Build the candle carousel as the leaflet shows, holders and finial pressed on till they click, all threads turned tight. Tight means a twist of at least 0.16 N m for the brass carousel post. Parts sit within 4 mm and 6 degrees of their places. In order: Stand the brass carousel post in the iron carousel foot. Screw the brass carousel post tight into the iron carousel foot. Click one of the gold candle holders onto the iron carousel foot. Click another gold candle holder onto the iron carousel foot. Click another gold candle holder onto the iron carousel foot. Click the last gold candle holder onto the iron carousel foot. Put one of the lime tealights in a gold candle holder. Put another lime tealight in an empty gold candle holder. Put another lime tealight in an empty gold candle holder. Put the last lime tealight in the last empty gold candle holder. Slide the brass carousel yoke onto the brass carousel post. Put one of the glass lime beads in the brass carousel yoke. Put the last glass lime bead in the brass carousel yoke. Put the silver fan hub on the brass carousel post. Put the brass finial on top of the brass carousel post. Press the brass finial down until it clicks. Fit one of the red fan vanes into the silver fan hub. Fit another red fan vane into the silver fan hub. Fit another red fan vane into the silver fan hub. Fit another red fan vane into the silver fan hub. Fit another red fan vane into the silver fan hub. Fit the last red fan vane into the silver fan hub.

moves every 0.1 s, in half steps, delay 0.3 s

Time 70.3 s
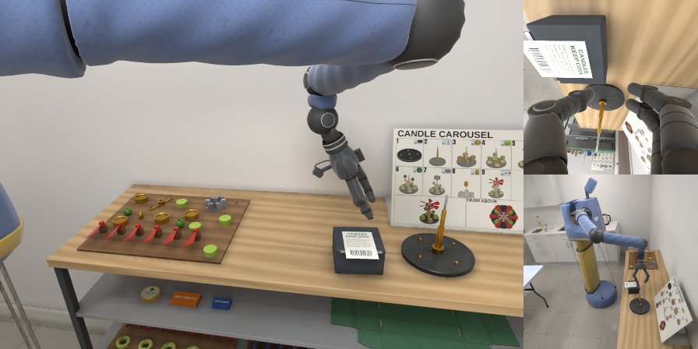C524 R557626473542590491515503599054t500461677i515537678m485538678e545499390

R382502538501496513500
R380502539502496515500
R383502540501496513500
R384500539501494513500
R381500541501494513500
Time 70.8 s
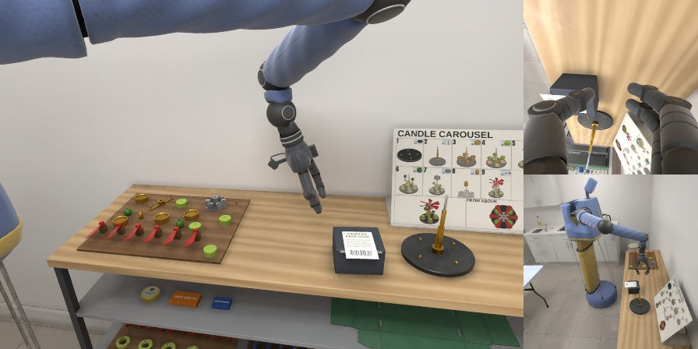C524 R525627484532595493510503599054t500461677i515537678m485538678e537493406

R384502539501496513500
R381502541502496512500
R384502539502496512500e453464567
R384500539502494512500e451460568
R384496542502494512500e456498556
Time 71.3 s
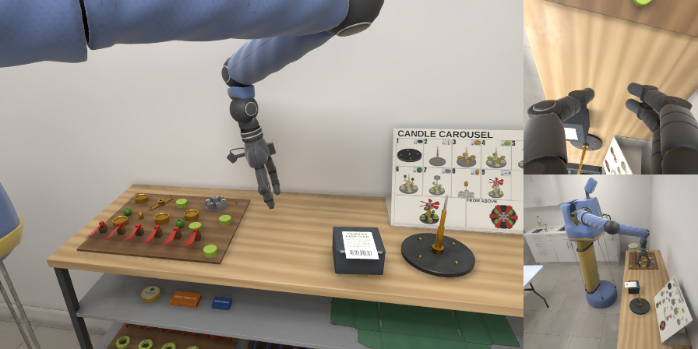C524 R493628495521598495505504600054t500461677i515537678m485538678e528499420

R383502537503494514500e463524545
R388500537503494514500e461522545
R384502539502496512500e455522546
R384502539502496512500e451524548
R394514536504496511500e456532540
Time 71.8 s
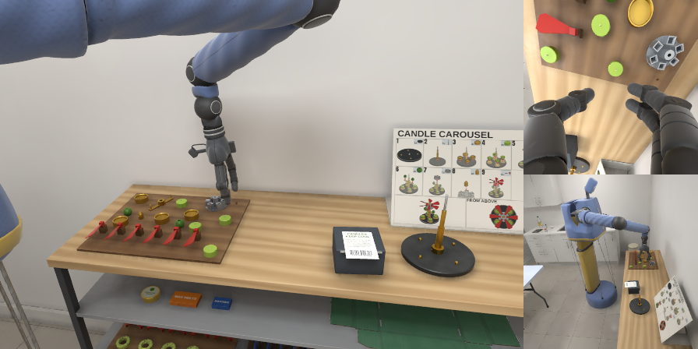C524 R461629506510599498500502600054t500461677i515537678m485538678e515496436

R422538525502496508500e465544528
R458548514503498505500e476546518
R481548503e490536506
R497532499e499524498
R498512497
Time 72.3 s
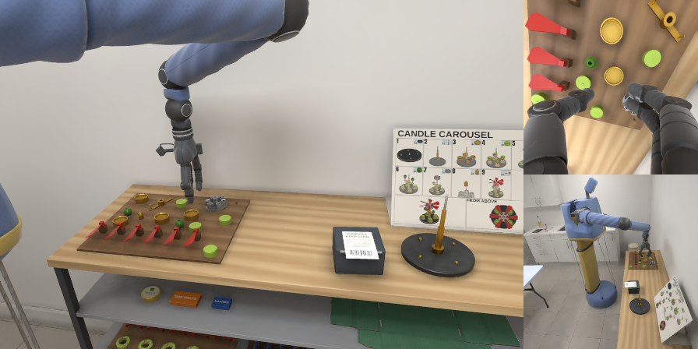C524 R435635515501600499496501600054t500461677i515537678m485538678e503504447

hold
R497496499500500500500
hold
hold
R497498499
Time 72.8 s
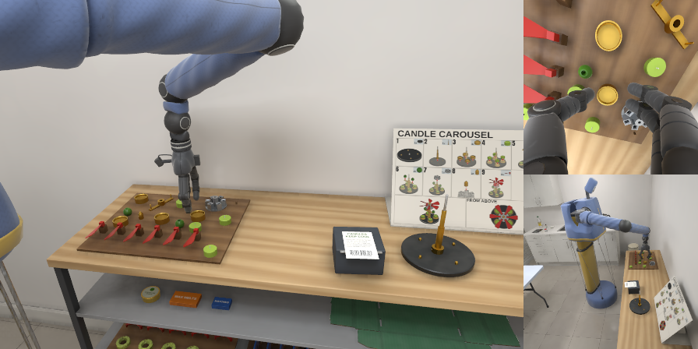C524 R434641515500600500496500600054t500461677i515537678m485538678e503507447

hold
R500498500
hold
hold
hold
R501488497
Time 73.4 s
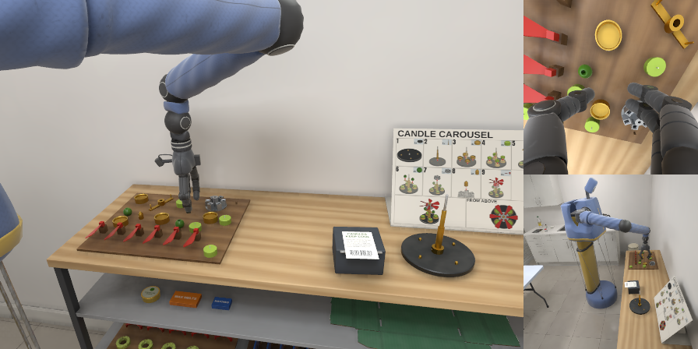C524 R435641515500600500496500600054t500461677i515537678m485538678e503507447

R509480495500502500500
R530482488500508500500
R550492479500514500500
R560498476500516500500
R559500479500514500500e534498467
R538508486500510500500e521500479
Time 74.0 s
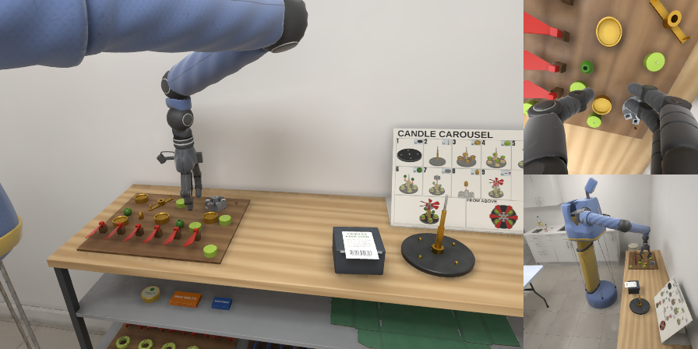C524 R440638514500600500500500600054t500461677i515537678m485538678e509506442

R512512493e507510492
R501510497e501514497
hold
hold
hold
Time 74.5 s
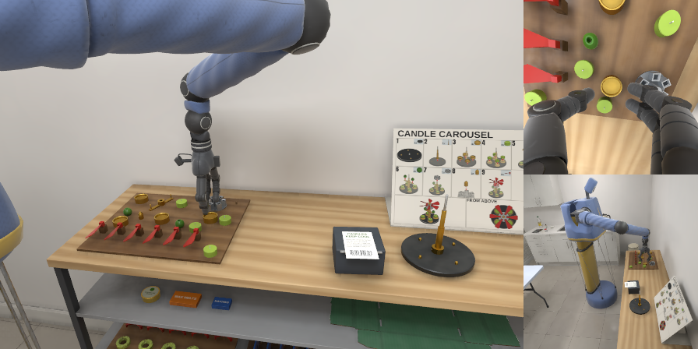C524 R450641510500600500510500600054t500461677i515537678m485538678e514507437

hold
R497510499
R497524499
R497534499
R498538501
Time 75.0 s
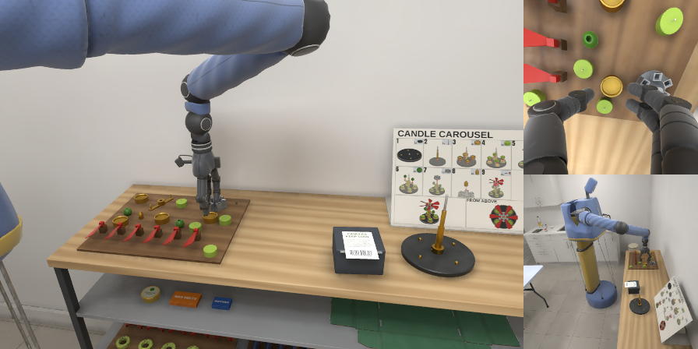C524 R450641510500600500510500600054t500461677i515537678m485538678e514507437

R497534499
R497524499
R497510499
R496502497
Ri500501501
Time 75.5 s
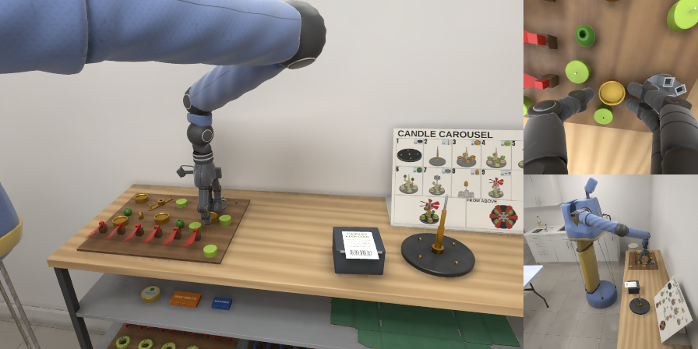C524 R451651510500600500510500600054t500461677i515537678m485538678e512514437

hold
Rt500504500i500497501m500496500
Rt500512500i500488500m500488500
Rt500512500i500488500
Rt500503499i500497499m500498499
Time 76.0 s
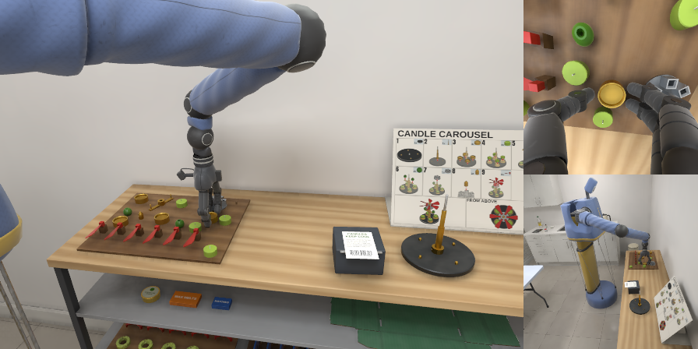C524 R450652510500600501510499600053t500462677i515536678m485537678e513514437

Rt500512496i500492497m500494498
Rt500523491i500483494m500486495
R497496499t500530488i500477492m500479493
R497482499i500476492e501486502
R499464498t500529488i500473491m500478493
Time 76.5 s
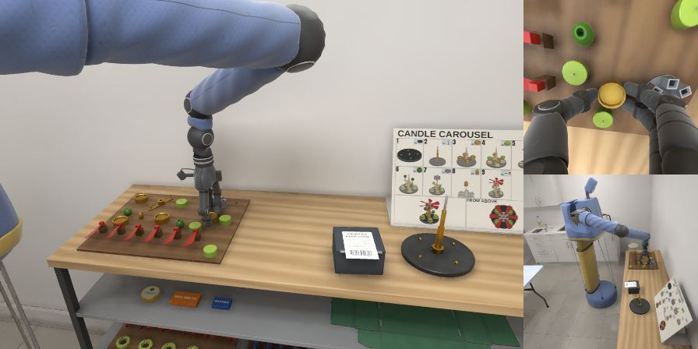C524 R450652510500600500510500600037t500470676i515530678m485529677e512514437

R513442495500502500500
R535430490500506500500m500478493
R571444479500508500500e545464454
R600468470497510499500e552472441
R611484466498512501500e552486437
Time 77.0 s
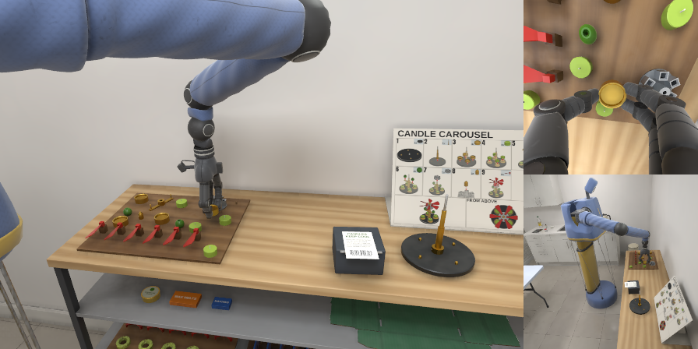C524 R454641509500600501512499599036t500471675i515530678m485528677e517507434

R614484471500512500500e553488430
R613482469500512500500e547488433
R610484467499512498500e539490439
R612482467499512498500e539490437
R614484466499512498500e534492438
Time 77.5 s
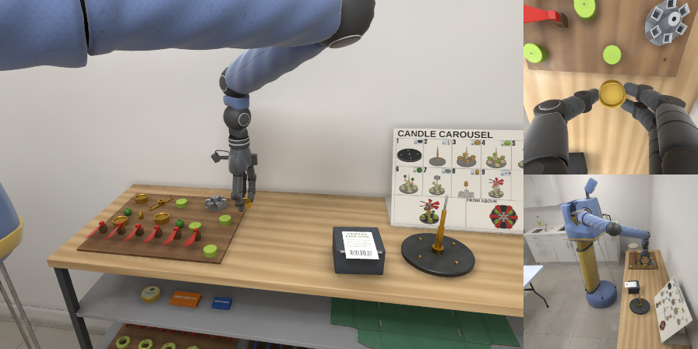C524 R484636501499600500522500598036t500471675i515530678m485528677e531501416

R616484466500512500500e533492436
R613480469500512500500e526488449
R614486466499512498500e523496451
R609480469499512498500e519496455
R611482468499512498500
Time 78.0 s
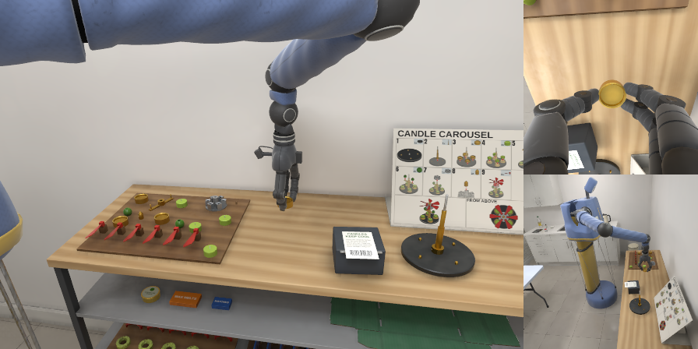C524 R517632492499600500533500594036t500471675i515530678m485528677e541497398

R612482467502512499500
R611486466502512499500
R614482466501514497500
R613482469499514498500
R611482468499512498500e503486496
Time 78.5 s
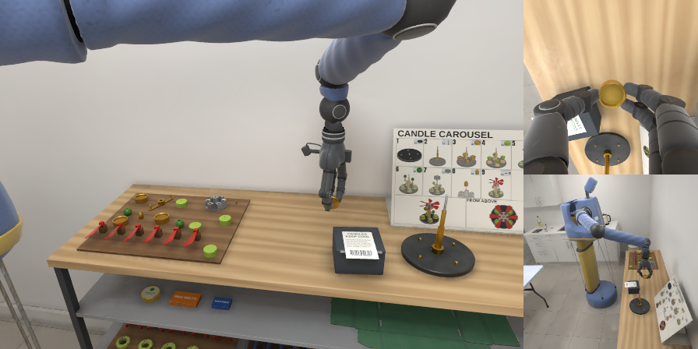C524 R548628484499600500544500590036t500471675i515530678m485528677e547496384

R612482467499512498500e499486503
R611480468501512497500e500502500
R612488467501512497500e498514508
R606504469501510497500e494522522
R588536474499508498500e485542538
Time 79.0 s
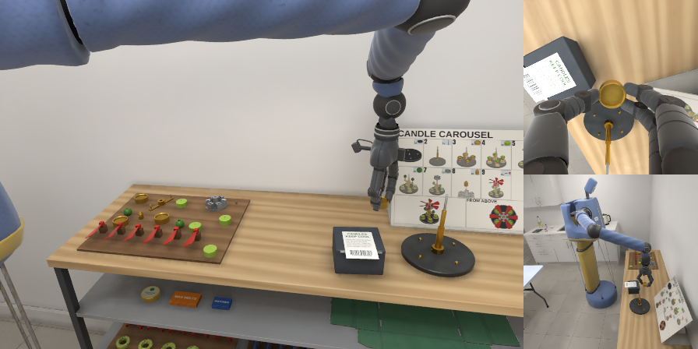C524 R580625476499600500554500584036t500471675i515530678m485528677e548494380

R561560482499506498500e482556546
R530564492501504497500e485556538
R509556495e487546530
R496542497
R495528498
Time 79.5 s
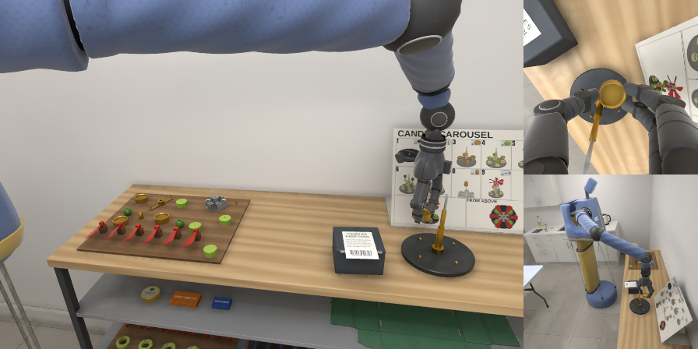C524 R602636470499600500560501580036t500471675i515530678m485528677e546503386

R496514497
hold
hold
hold
hold
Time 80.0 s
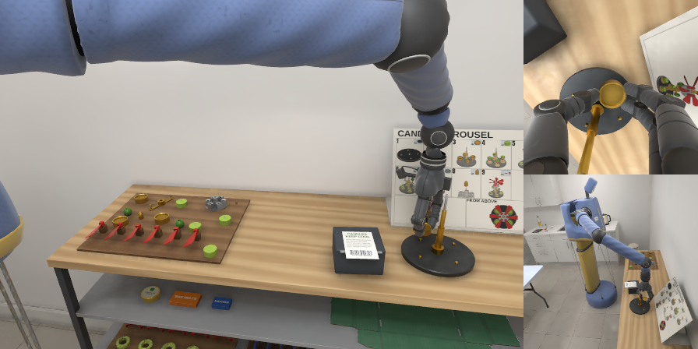C524 R603644470500600500560500580036t500471675i515530678m485528677e545507388

R495494498
hold
R495494498
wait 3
R496506497
R496516497
R495520496
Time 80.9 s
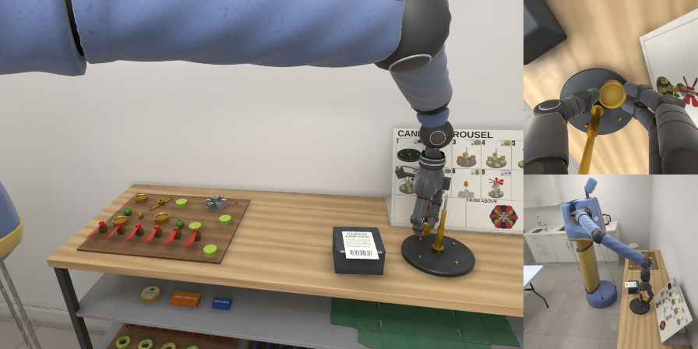C524 R602643470500600500560500580036t500471675i515530678m485528677e545507388

R496518497
R497514499
R496510497
R495512496
R495514496t500528489i500473490
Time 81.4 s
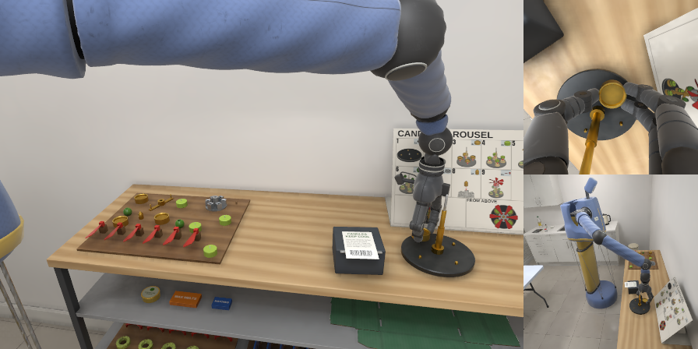C524 R602649470500600500560500580036t500471675i515530678m485528677e544511389

R496518497
R496520497
Rt500529488i500475492
R495514496
hold
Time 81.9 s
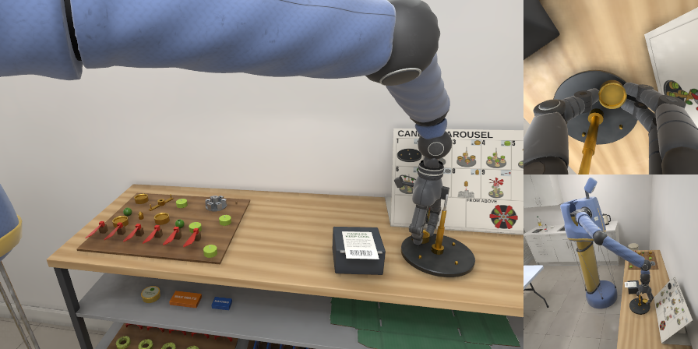C524 R602651470500600500560500580036t500471675i515530677m485528677e543513391

hold
R495506496t500515495i500487497m500489497
R495500496t500500501i500499500m500499500
R495498496t500499500i500501500m500501500
R495496496t500498500i500502500m500503500
R495486496t500497500i500503500m500503500
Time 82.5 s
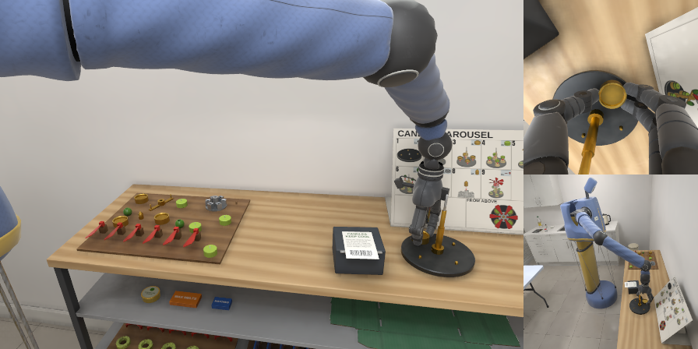C524 R602651470500600501560499580036t500470675i515530677m485528677e543513390

R494466497t500494500i500505500m500506500
R492436498i500505500m500506500e505468497
R486412499t500496501m500505501e510452492
R462404505500498500500t500498501e513450486
R433416512498496501500e507458484
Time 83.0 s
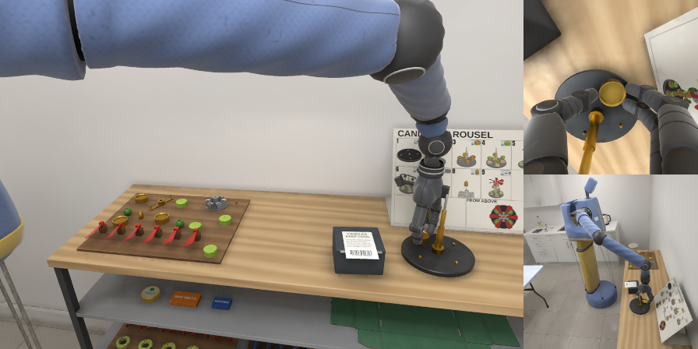C524 R602646470500600500560500580048t500465676i515535678m485534677e545507387

R408444519498494501500t500499500e504470491
R390474524498492501500
R384494526499492503500
R380500527499490503500
R382500527498490501500
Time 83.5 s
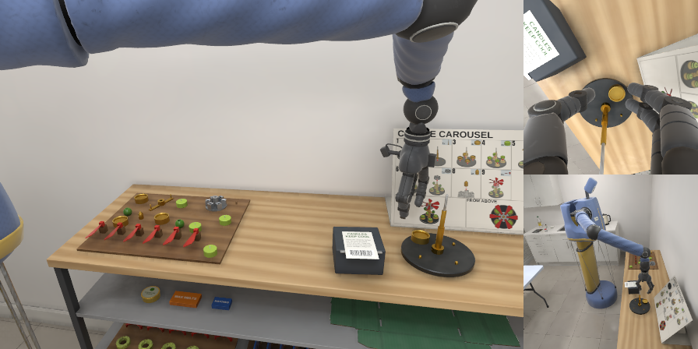C524 R586626473501600501557499582054t500461676i515538678m485538678e549495378

R381500525498492501500e493502529
R379500526499492503500e491500533
R379500526501492502500e491502533
R381500525501492502500e490506535
R384500526499490503500e488512544
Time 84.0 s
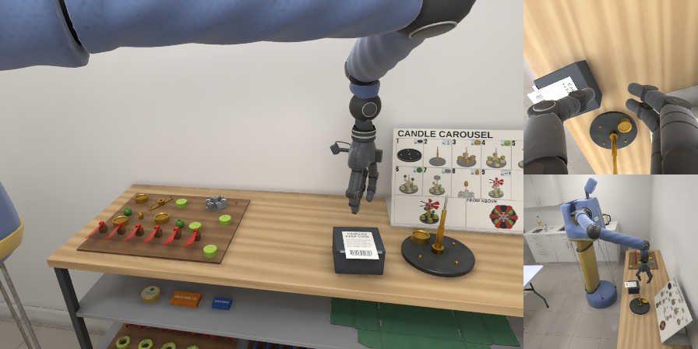C524 R554627480501600500550500586054t500461676i515538678m485538678e548495382

R384500526499490503500e485514547
R384498526500492500500e481510549
R383498524500492500500e479510553
R381500525501492502500e476508557
R382500527501492502500
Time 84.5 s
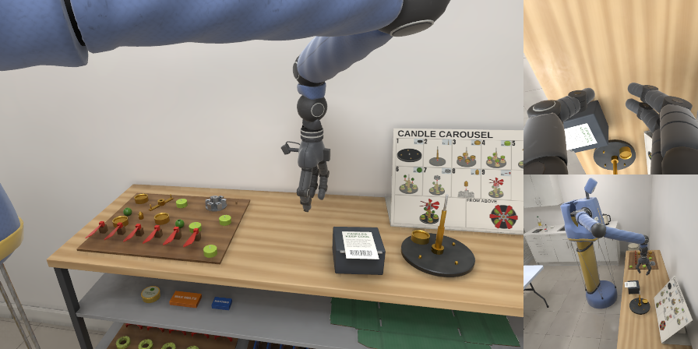C524 R522627487500600500543500590054t500461676i515538678m485538678e544495392

R384498526498490501500
R383500524498490501500e464512568
R384500526500492500500e461510565
R383500524500492500500e460514563
R384496526501492502500e454510569
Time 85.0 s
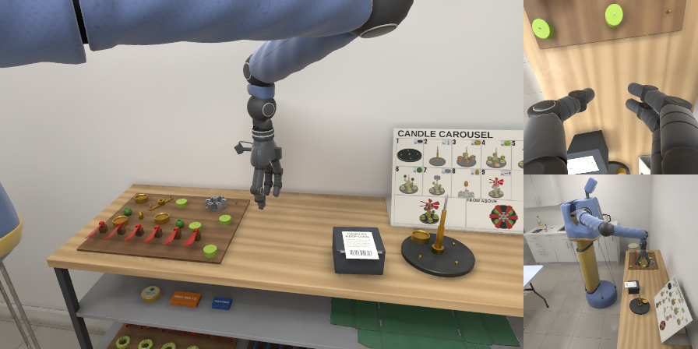C524 R490628494500600500535500594054t500461676i515538678m485538678e535497409

R380504523500490500500e449518569
R385496527500492500500e447510569
R381500525501492502500e444512568
R383500524500492500500e440518565
R384498526500492500500e436512565
